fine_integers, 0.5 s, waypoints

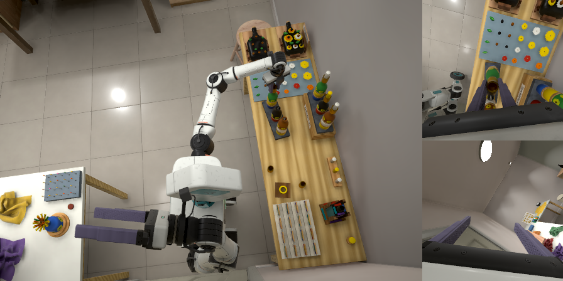R -105 -147 1023, -97 8 24, -20 36 -91, 128. L 402 590 220, 0 0 -100, 88 47 0, 31. Base. Camera 224 -209 1694, -10 33 -94, 99 0 -10
-10531,-14721,102290,-8460,-11058,9575,12800,40245,59020,22046,16168,26893,4,3077,0,0,0

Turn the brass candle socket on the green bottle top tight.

-10480,-14704,102256,-8460,-11057,9574,12800,40239,59044,22097,27658,14829,-55,54,-5,1,-2
